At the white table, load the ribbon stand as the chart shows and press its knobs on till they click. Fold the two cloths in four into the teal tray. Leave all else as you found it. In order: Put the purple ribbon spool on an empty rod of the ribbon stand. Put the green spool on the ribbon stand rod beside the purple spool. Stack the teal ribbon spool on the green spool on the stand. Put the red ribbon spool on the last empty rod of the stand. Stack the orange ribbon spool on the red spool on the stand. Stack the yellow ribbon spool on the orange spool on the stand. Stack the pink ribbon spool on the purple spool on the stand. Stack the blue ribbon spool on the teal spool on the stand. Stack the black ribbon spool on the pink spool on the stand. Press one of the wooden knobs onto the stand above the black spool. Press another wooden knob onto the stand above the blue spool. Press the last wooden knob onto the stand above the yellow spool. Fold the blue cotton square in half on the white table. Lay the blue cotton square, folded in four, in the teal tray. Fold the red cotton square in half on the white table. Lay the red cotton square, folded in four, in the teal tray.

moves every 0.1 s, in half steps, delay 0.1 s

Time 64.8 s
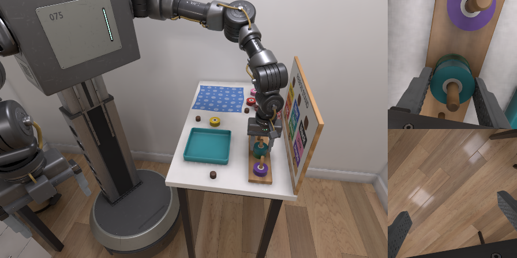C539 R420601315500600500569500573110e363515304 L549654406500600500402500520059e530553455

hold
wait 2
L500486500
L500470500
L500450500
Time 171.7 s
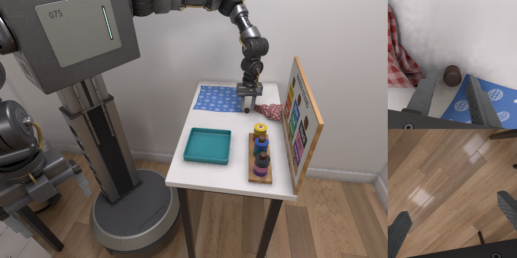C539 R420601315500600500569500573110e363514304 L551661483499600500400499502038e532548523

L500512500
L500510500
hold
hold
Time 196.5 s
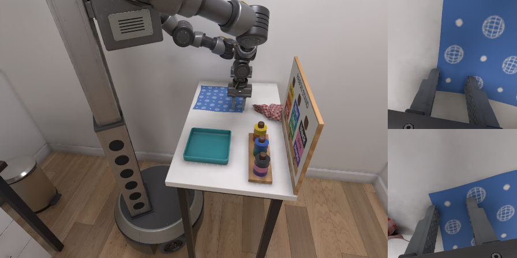C539 R542665489500600500402500520033e539554444 L552665539501600503402500519033e479583534

R498504500 L496506501
R496504500500500500496 L496506501500500500495
L494506501
R494506501500500500495 L494506501500500502495
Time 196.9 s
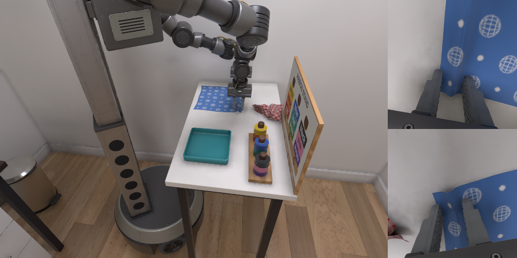C539 R541665489500600500402500520026e539554444 L552665539501600503402501519026e478584534

R494504501 L492506503
R494504501500500502496 L494506503500500500496
R494504501 L494508503
R494506501500500500495 L492508501502500500495
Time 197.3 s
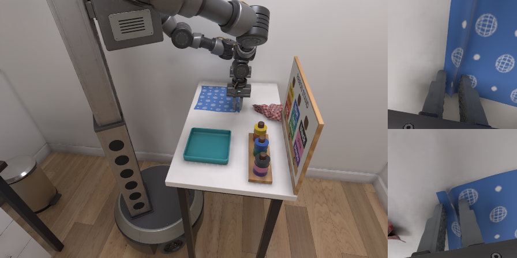C539 R541665489500600500402500520017e539554444 L551665539501600503402501519017e477585534

R494504501 L492508503
R494504499500498500497 L492506503500500502497
R496506501 L492508503
R496506501500500502497 L492508503500500502497
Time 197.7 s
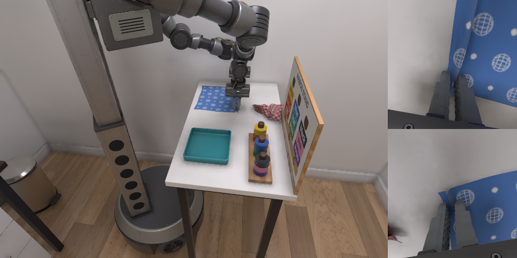C539 R539665490500600500402500519009e539554444 L550665539501600503402500519008e476586534

R494504501
R496504500 L494506501
R496504500 L492506501
R494506501 L492508503
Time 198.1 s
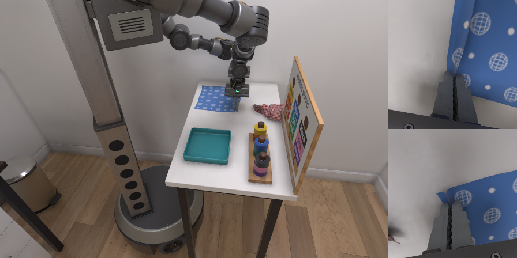C539 R539665490500600500402500520002e539555444 L549665539501600503402500519002e475587534

hold
R496504500
L496506501
hold
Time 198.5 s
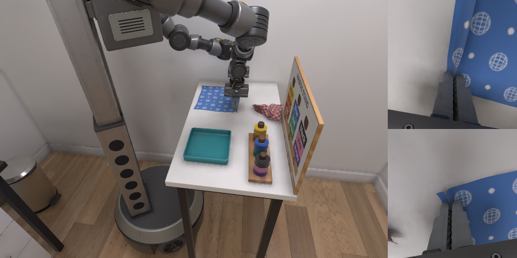C539 R538665490500600500402500519002e539555444 L548665539501600503402500519002e474587534

hold
R498498500500500498500 L494500501500500500500
R494490501 L492492501500500498500
R490480503500500496495 L488482502502502496500
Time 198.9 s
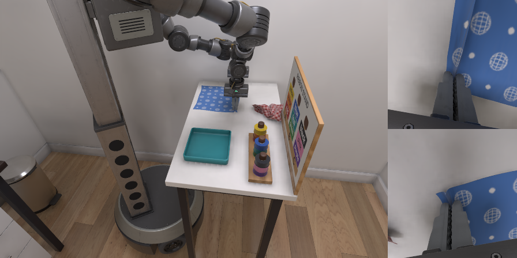C539 R537665490500600500402500519002e539555444 L547665540501600503402500519002e473588534

R483472504501500494500 L481474504503502494500
R477472503503500492500 L475472503501500494500
R475474505503500492500 L475474503501500494500
R475474505503500492500 L475474505501500492500
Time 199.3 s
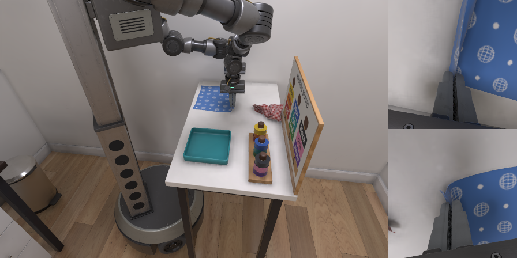C539 R534659491505600502402505519002e541552443 L543660540505600504402504520002e465594535

R477476505503500492500 L475476505501500492500
R475478505505500493500 L475478505501500492500
R473478505505500491500 L473478505503500492500
R473478505505498491500 L473478507503500492500
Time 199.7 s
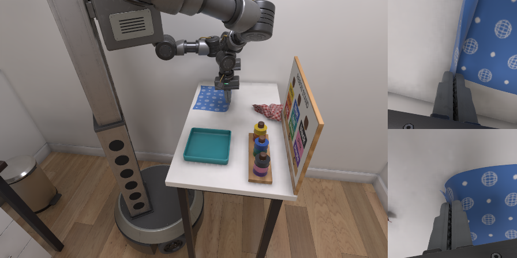C539 R529654492511599505402510520002e542550442 L538654541511599505403510520002e456598535

R473480505505498491500 L473480505501500492500
R471480504505500491500e496494516 L473482507501498490500
R471482506505500491500e494494519 L471482506503498490500
R471482506505498489500 L471482506503500490500
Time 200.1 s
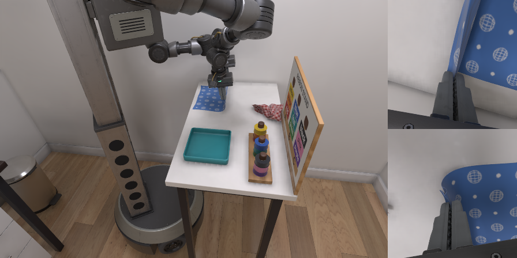C539 R523650493518598509403516520002e542549444 L533650542518598506403516519002e447602536

R473482505505498489500 L473482505501500492500
R477484503505498493500 L477486503501500494500
R486488502503500494500 L484490502501500494500
R494494501 L492494503
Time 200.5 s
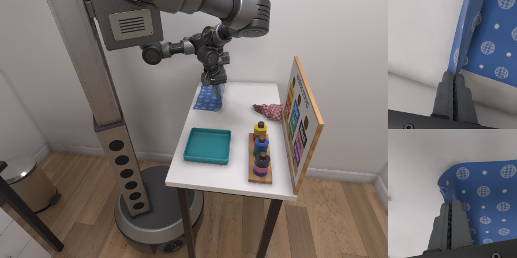C539 R518646494524596513404522519002e540549448 L527647543523597507404521520002e438604537

L498498502
hold
hold
hold
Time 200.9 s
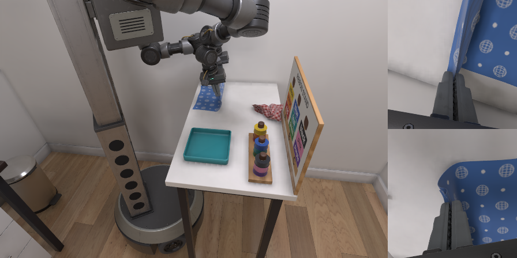C539 R517646494525596513404522519002e540549449 L527646544524597507405522520002e436605537

R494506501500498498500 L494504501502498498500
R486510502502498496500 L488510502
R479516503505498495500 L481516506500500496500
R473520503505498493500 L475520505501500494500
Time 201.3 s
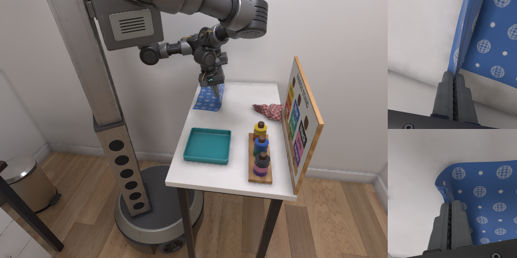C539 R515647495527595514405524519002e539550449 L525647544525596509405523519002e435605539

R471522502505498493500 L471524504501498492500
R471522504505498493500 L473522507501498492500
R473522505507498493500 L473522507501498494500
R473522505507498493500 L473522507501498494500
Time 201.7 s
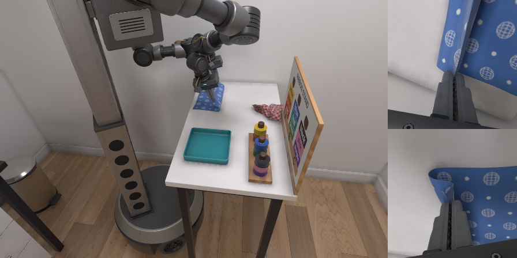C539 R510652496531593518406528518002e534556452 L519652545530595509406528519002e427606538

R473522505505498493500e474542499 L475522507503500492500
R471522504503498492500e470544498 L473522507503500492500
R471522504503498494500 L471522506501500494500
R471520504503500494500e470536500 L473522509501498494500
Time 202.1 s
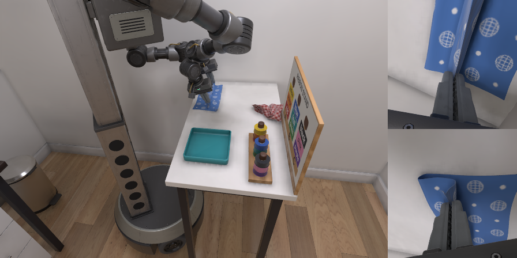C539 R504657497536591522407532518002e529564452 L514657546535593510407532518002e418607539

R471522504503500494500e468542494 L473524507
R471522504501498494500e470538496 L475522507500500496500
R479518503500498496500e476526497 L481518506500500496500
R484514500e485518494 L485514504
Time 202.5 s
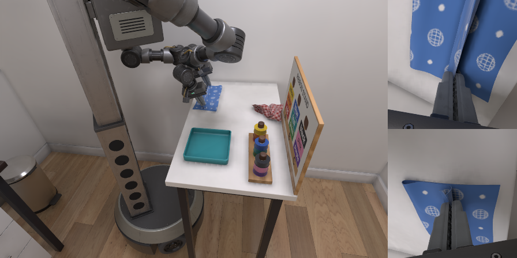C539 R498661498539589523408536517002e522571452 L508662548537592510408535518002e411607538

R492508499e493512495 L492508503
hold
hold
hold
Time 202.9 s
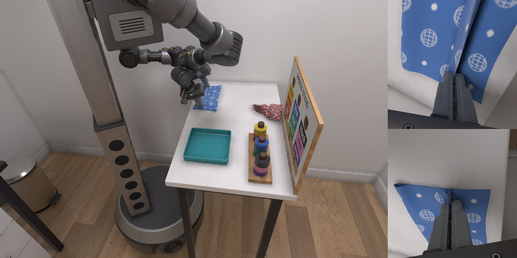C539 R497663499539589524408536518002e520574452 L507663548538592510408536518002e408607538

R500498498500500500510 L500498502500500500508
R500496498500500500518 L500496502500500500518
R500494498 L500494502
R500492500500500500516 L500492500502500500513
R498492502 L498492500
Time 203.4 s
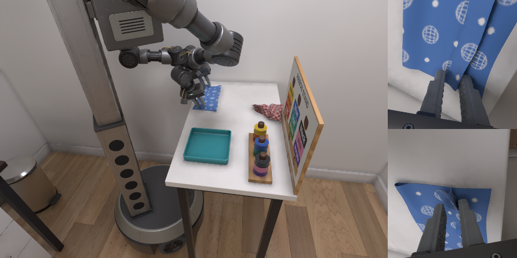C539 R496662498539589524408536518020e520574451 L507662548538592510408536518020e408607537

R498492502 L498492500
R494492501 L492492499
R488492500 L488492500
R481490504 L482490502
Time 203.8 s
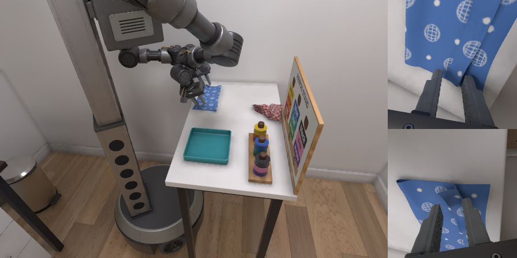C539 R496660499539589524408536518026e520574451 L506661548538592511408536518026e407607539

R477490505 L477490505e480496500
R475488505 L473488507e476496497
R475488505 L475488505e476496495
R483492504 L484492502e484498496
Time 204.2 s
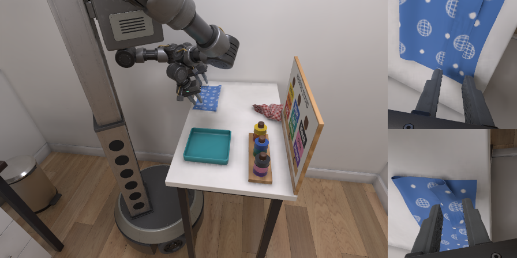C539 R492658499539589524408536518026e516577453 L501658549538592511408535518026e403606538

Le496500500
R500500498
hold
hold
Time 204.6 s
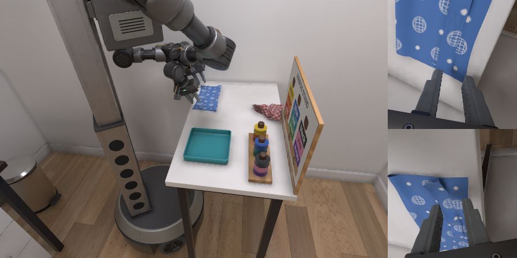C539 R489657500539589524408536518026e514578454 L499658549538592511408535518026e401606538

R506502499500502504496 L507500495500500504495
R514502500499502510487 L513500492499500510487
R526502501498502518500 L522502487498500518500
R534502502499502522494 L529504481497502522494
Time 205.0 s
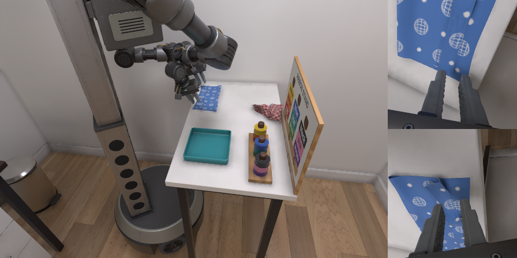C539 R491657500537590523407533518014e516577452 L500657549535593511407533518013e404607538

R536502500499502524500 L532500482497502524500
R534502500499500526494 L531500482497502524495
R534502502499500526500e547468466 L529502481497502524500
R534506502497502524500 L528506483495500524500
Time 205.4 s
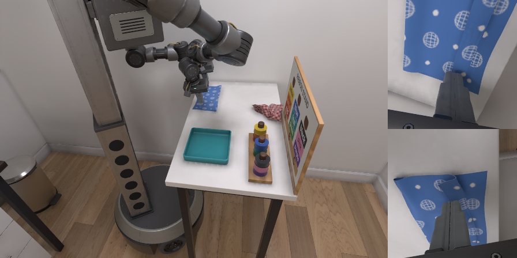C539 R498658500521595521403517519000e528571445 L507658545519598509403517519000e419607538

R534512500493502523500 L528512487495500522500
R532518498493502521500 L524518489496502520500
R520522499497500512500 L511522493496502514500
R502522500 L500522498
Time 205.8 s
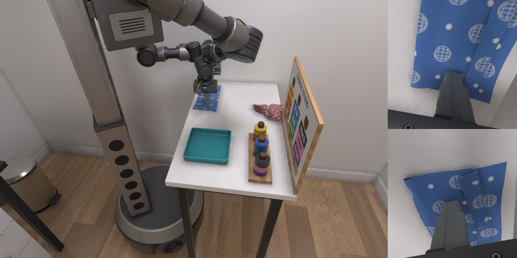C539 R505660500505598518402502520000e533567440 L512661542503600506402502519000e433606536

R494514499
R496504500500500500500 L496504501
hold
hold
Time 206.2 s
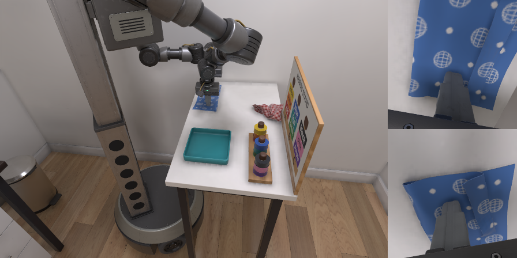C539 R505663500504598517402500520000e532568439 L512663542501600505402500519000e434606536

hold
hold
R490500503 L492500501
R483500506 L484502502
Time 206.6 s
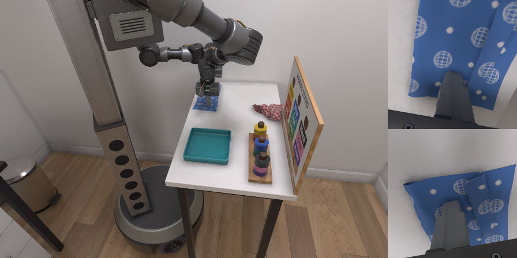C539 R505664500504598517402500520000e532568439 L512664542501600505402500519000e434606536

R479500505 L481502504
R479500505 L481500504
R479500503502500500500 L479500503
R479500503 L479500503
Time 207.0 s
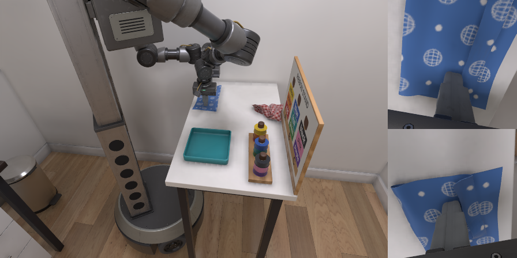C539 R501664501504598517402500520000e531569441 L509664543501600505402500520000e431606535

R477500503502500500500 L479500503
R477500503502500498500e493502509 L481500504
R479500503502500498500 L481500504
R481498506502500500500 L483500504
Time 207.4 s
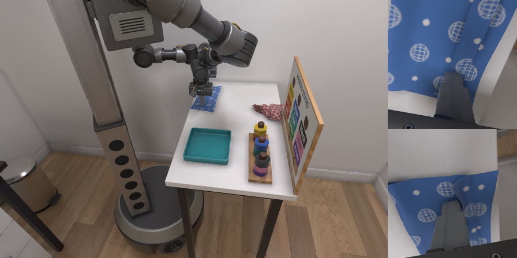C539 R497664502504598519402500520000e529571442 L505664543501600505402500519000e427607535

R488500502 L488500502
hold
hold
hold
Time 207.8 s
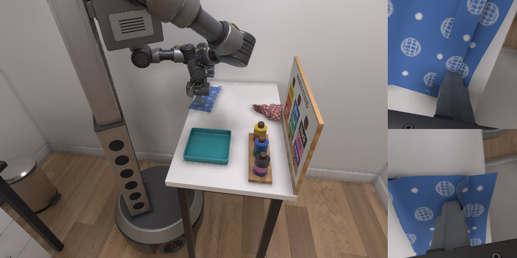C539 R494664502504598520402500520000e528571443 L502664544501600505402500519000e424607535

hold
R502492498 L500492500502500500500
R504482499502500498510 L502482500502500500512
R504470497502500498508 L508470503
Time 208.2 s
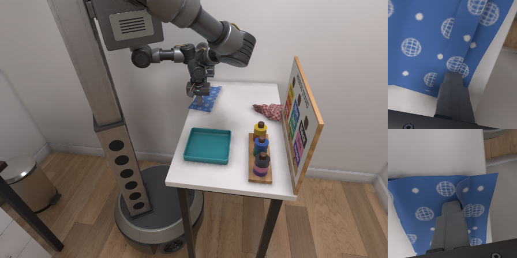C539 R494663502504598520402500520000e528571443 L502663544501600505402500520000e424607536

R499466494500500500528 L513464506500500500528
R489468491 L517462508
R481476488500500500540 L517464510500500500510
R479486487500500500540 L515470510
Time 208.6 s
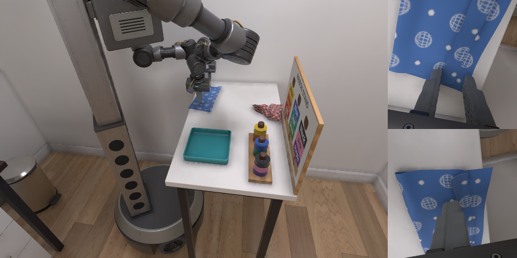C539 R494657501504598520402500520000e531569442 L505656545501600506402500520028e427607536

R483496490500500500540 L511478505
R491500495500500500532 L506490503
R496500498
hold
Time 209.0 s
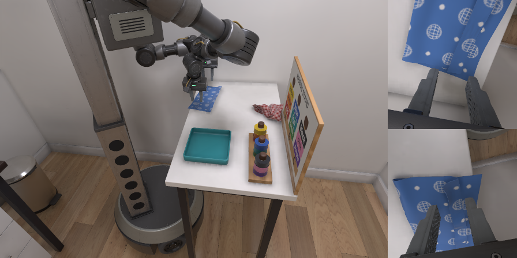C539 R491655499504598521402500520041e530569442 L507652547501600506402500520036e430606537

hold
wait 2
R498504498498500500500 L500506500
R496508498496500501497 L498512500498500500503
R494514497494500501500 L496520501
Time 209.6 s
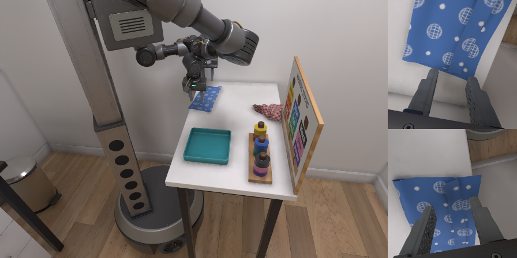C539 R491655499504598520402500520044e530570442 L507652547501600506402500520036e430606537

R494518497492500501500 L496526501496500500500
R493520495490498503500e487502521 L496530503496500501500
R495520495490500503500e490500519 L496530501
R498520498 L498528502498500500500
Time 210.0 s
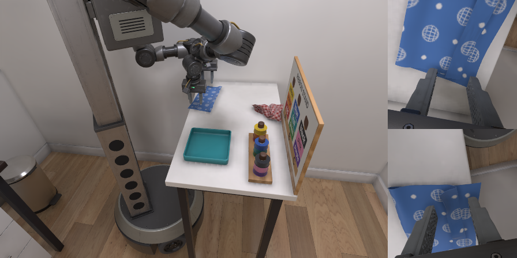C539 R489659498503599514402500519041e528571445 L506657547501600503402500519039e429606535

R500520500498500500500 L500528500498500500500
R500516500 L498522500
R500512500 L500516500
hold
